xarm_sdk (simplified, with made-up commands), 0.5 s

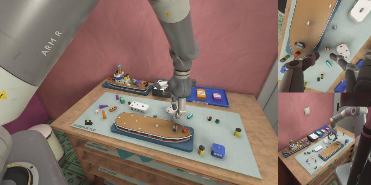R 643 -6 88, 1 2 -100, 64 77 2, 32, tips 0 -29 176, 30 125 157, 0 26 178, -30 125 157. Base. Camera 191 -269 505, 56 64 -53, 73 -68 -5
arm.set_servo_cartesian([643.1, -6.1, 87.7, 178.6, -0.2, 140.2])
arm.set_gripper_position(179)
arm.move_thumb(0.0, -28.9, 175.8)
arm.move_index(30.3, 125.0, 156.8)
arm.move_middle(0.0, 26.5, 178.0)
arm.move_ring(-30.3, 124.9, 156.6)
base.move(0.0, 0.0, 0.0)

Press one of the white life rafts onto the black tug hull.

arm.set_servo_cartesian([653.1, 7.3, 51.6, 177.9, 0.0, 145.6])
arm.set_gripper_position(183)
arm.move_thumb(0.0, -28.4, 175.6)
arm.move_index(30.3, 124.1, 156.6)
arm.move_middle(0.0, 26.4, 178.0)
arm.move_ring(-30.3, 124.5, 156.9)
